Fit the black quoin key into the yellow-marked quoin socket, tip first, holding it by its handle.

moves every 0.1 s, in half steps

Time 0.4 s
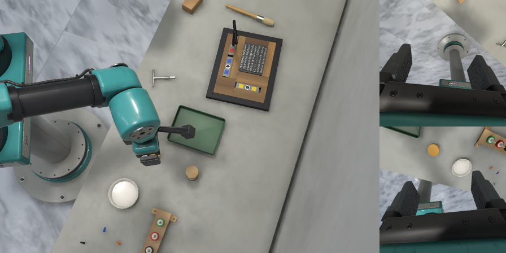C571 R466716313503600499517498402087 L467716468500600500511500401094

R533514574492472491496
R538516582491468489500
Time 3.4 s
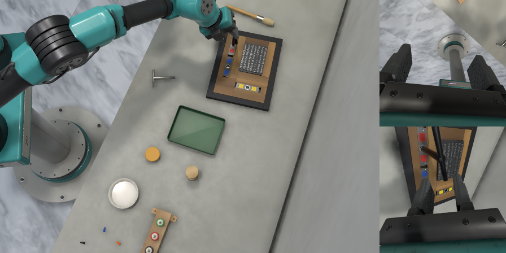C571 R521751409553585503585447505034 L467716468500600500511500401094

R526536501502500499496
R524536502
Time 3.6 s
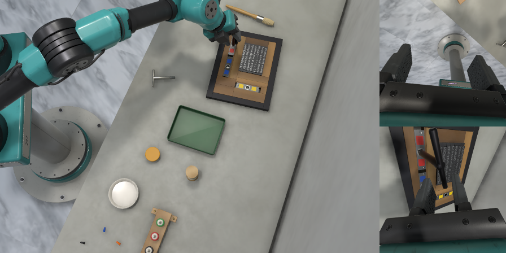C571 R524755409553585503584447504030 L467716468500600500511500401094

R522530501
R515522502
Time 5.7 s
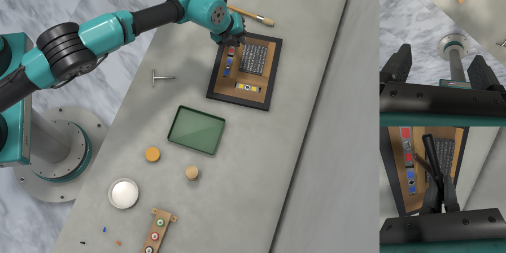C571 R529750404553584507584446509009 L467716468500600500511500401094

R527486413500484500500
R528494415500484500500
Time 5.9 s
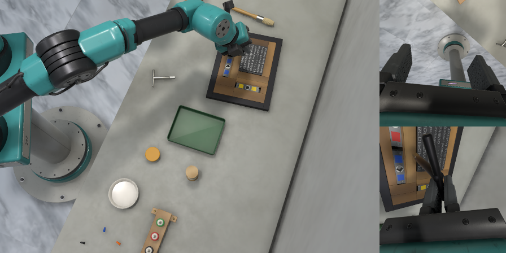C571 R532749394553584510583446514009 L467716468500600500511500401094

R528500415500482500500
R527508418500484500500
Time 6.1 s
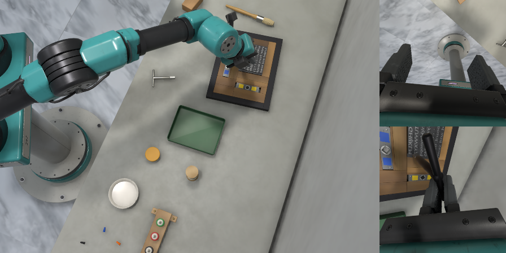C571 R535749385552584513582446520009 L467716468500600500511500401094

R524512427500486500500
R519516442501488502500
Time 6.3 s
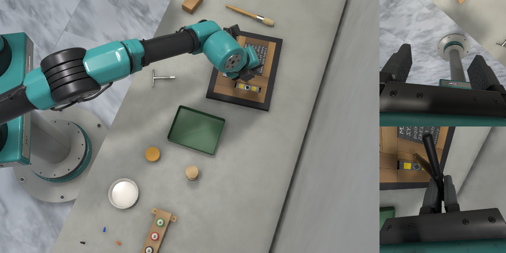C571 R538750377551584516580446525009 L467716468500600500511500401094

R513518459500490500500
R507520477500494500500
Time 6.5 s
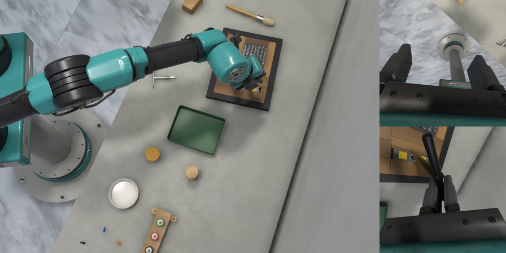C571 R540752372551584518580446528009 L467716468500600500511500401094

R502514492
R501510497
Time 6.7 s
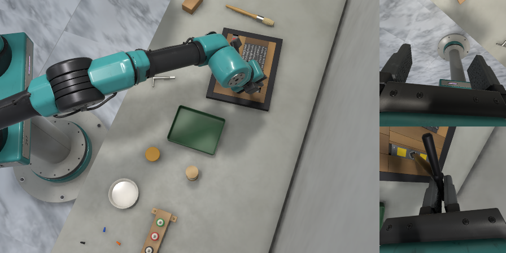C571 R540754371550584519579446529009 L467716468500600500511500401094

R500506500
hold
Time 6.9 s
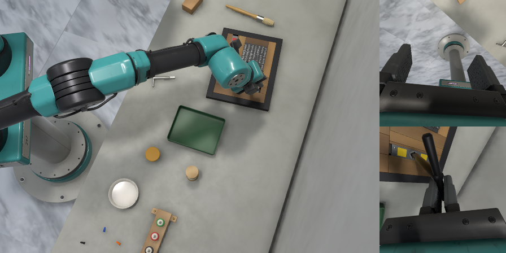C571 R540755371550584519579446529009 L467716468500600500511500401094

hold
R500502500499500503500
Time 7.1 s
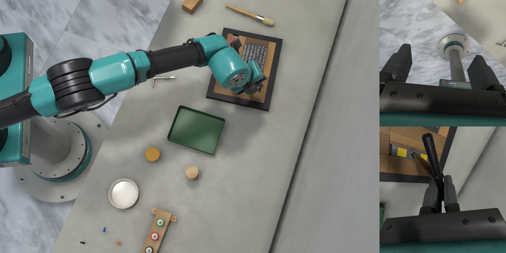C571 R540755371550584519579446529009 L467716468500600500511500401094

R500504500
R498506501
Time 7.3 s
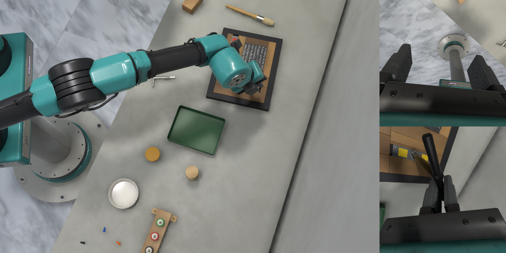C571 R540756371549585519580447529009 L467716468500600500511500401094

R500504500
R500504500
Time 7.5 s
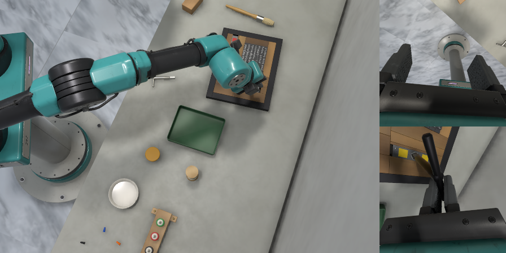C571 R540756371549585519580447529009 L467716468500600500511500401094

R500506500
R500510500
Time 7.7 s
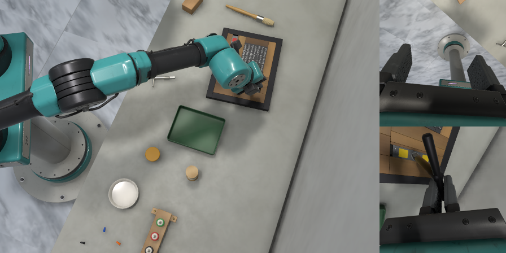C571 R540757371549585519580447529009 L467716468500600500511500401094

R500516500
R500516500
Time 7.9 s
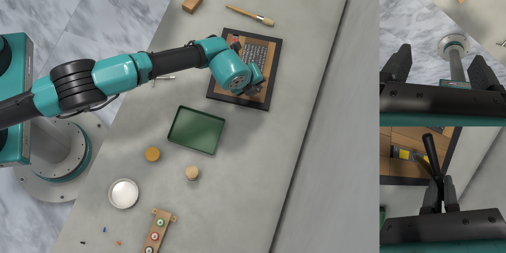C571 R540759371549585518580447529009 L467716468500600500511500401094

R500514500
R500510500
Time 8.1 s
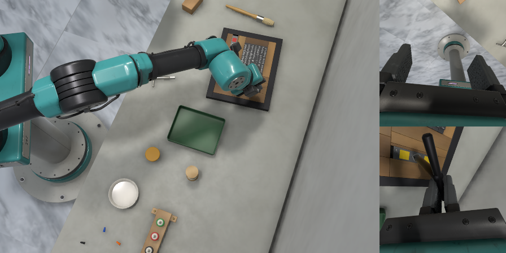C571 R540760371550585519580447529009 L467716468500600500511500401094

hold
hold
R500504500498500501509
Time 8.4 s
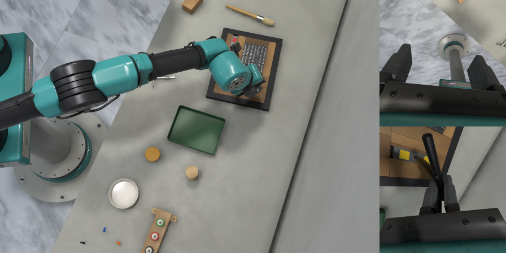C571 R540760371550585519580447529009 L467716468500600500511500401094

R500502500498500501519
R500500500
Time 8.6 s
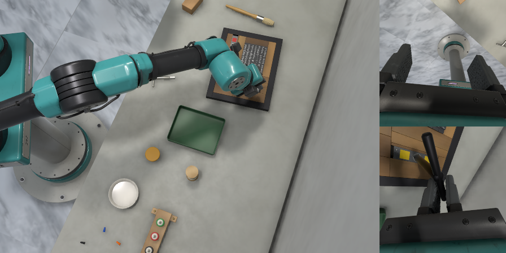C571 R540760371549585519580447529017 L467716468500600500511500401094

hold
hold
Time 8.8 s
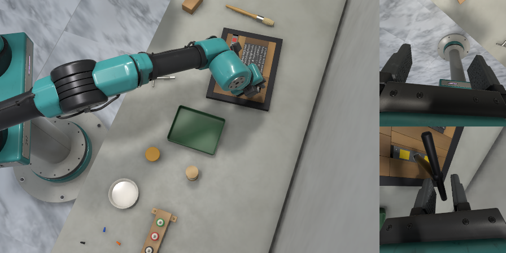C571 R540760370549585518580447529028 L467716468500600500511500401094

R497498499500500500511
R491484496
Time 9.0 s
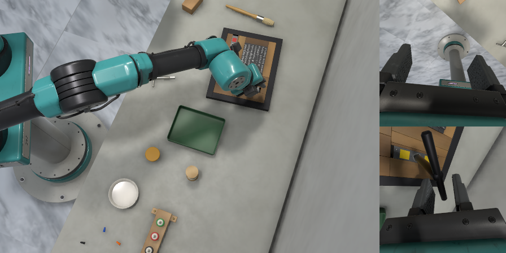C571 R540760370549585518580448529036 L467716468500600500511500401094

R481464493500500500521
R469444488
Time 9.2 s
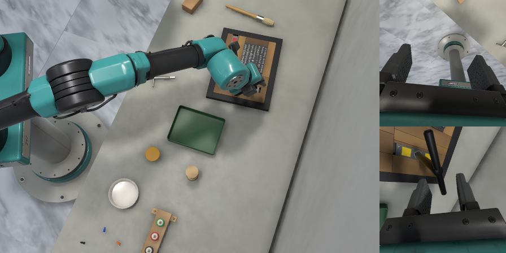C571 R538756370549585518580447529047 L467716468500600500511500401094

R463432485500500500528
R463424485
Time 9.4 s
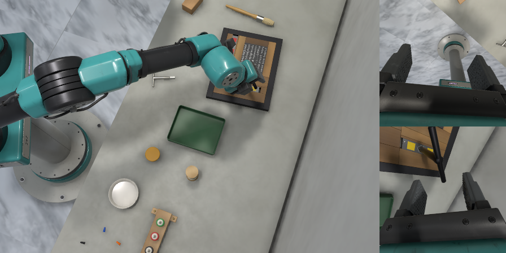C571 R534748368550585518580447529065 L467716468500600500511500401094

R468426489498500501523
R471432492
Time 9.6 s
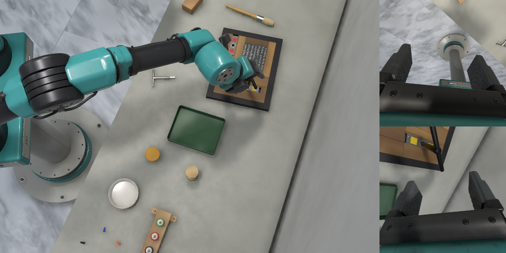C571 R530740367550585518580447529083 L467716468500600500511500401094

R479442492501500502511
R487458494
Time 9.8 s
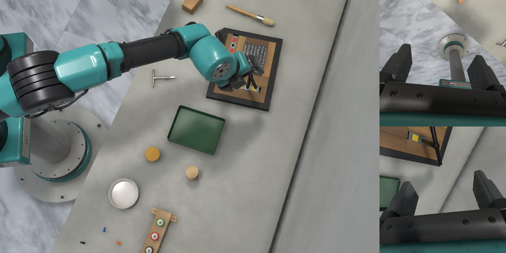C571 R528734366549585518580447529094 L467716468500600500511500401094

R492472498
R497486499
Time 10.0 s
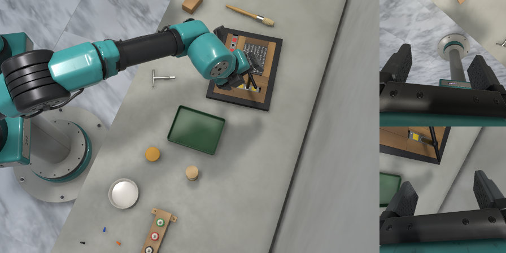C571 R527730366549585518580448529094 L467716468500600500511500401094

hold
R500500500
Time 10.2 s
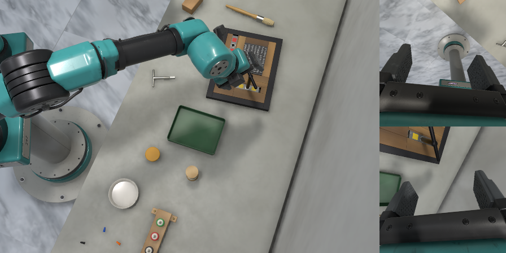C571 R527730365549585518580448529094 L467716468500600500511500401094

hold
hold
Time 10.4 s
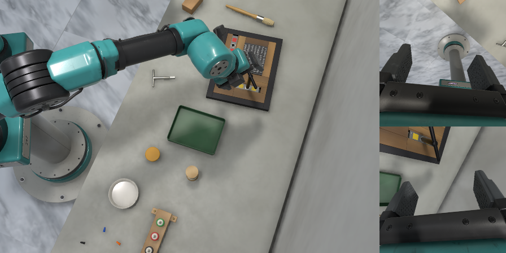C571 R527730365549585518580448529094 L467716468500600500511500401094

hold
hold
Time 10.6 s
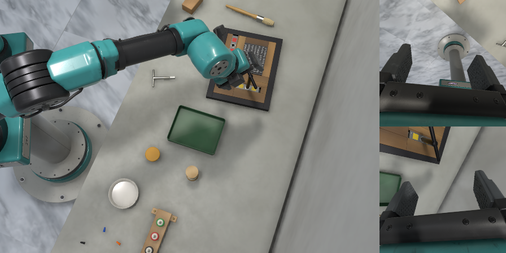C571 R527730365549585518580448529094 L467716468500600500511500401094

hold
hold
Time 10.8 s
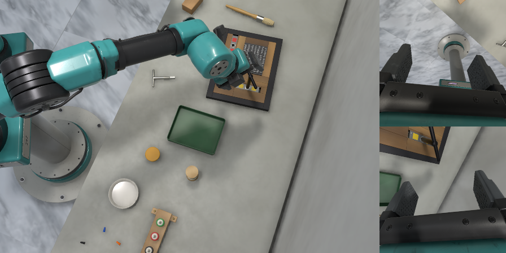C571 R527730365549585518580448529094 L467716468500600500511500401094

hold
hold
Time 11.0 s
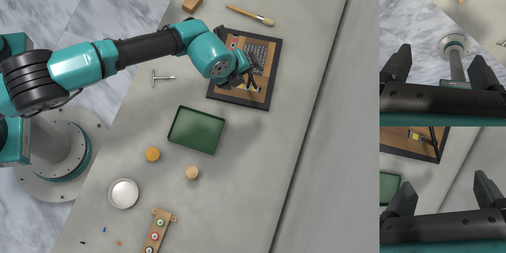C571 R527730365549585518580448529094 L467716468500600500511500401094

done
